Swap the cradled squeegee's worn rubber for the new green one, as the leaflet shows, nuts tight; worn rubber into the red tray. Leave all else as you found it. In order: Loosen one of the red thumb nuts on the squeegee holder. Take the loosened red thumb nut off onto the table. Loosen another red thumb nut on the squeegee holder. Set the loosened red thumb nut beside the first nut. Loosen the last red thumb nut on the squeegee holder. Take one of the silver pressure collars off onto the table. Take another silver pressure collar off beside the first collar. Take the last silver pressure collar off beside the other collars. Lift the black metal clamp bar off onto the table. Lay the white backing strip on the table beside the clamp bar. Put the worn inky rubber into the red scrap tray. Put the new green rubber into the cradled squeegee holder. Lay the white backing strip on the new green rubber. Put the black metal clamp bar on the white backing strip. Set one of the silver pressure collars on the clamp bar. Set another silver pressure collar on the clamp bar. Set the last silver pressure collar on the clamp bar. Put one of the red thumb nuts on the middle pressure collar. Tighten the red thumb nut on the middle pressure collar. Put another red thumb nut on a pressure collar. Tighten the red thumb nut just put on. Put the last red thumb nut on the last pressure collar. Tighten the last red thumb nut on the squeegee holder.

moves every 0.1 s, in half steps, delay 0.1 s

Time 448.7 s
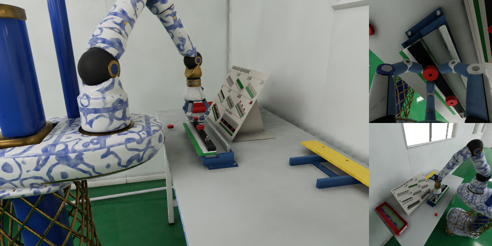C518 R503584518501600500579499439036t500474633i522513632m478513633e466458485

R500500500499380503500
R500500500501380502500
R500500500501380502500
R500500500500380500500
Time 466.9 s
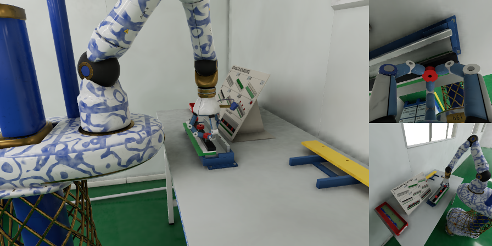C518 R513584464500600500434501425023t500479631i517509631m484509631e492457419

R500502500500580500500
R498502501498600501500
R499502498499610503500
R499502498501614502500i490497496m508494496
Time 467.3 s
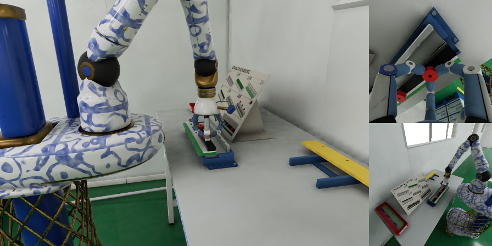C518 R513584464500600500403500476023t500480631i517509631m484509631e490453426

R499502498500614500500
R500504500498612501500
R500504500499612503500
R500504500501614502500
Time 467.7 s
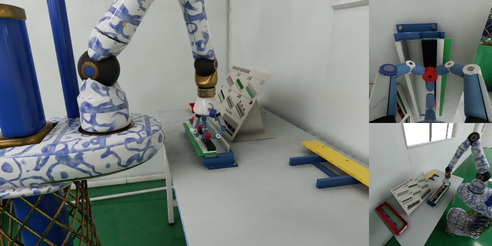C518 R513584464500600500416500554023t500480631i516509631m483509631e487451434

R499504498500614500500
R499502498500614500500
R499502498500614500500
R499502498501612502500t500505498m510494494
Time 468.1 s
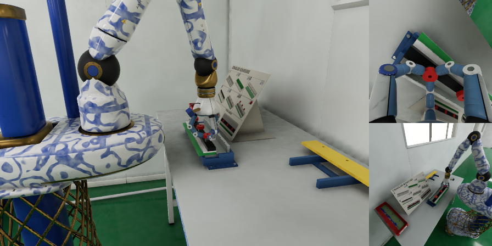C518 R513584464501600501483500599023t500480631i516510631m483509631e484449441

R499502498499612503500
R499504498499614503500
R499504498500614500500
R499504498500614500500
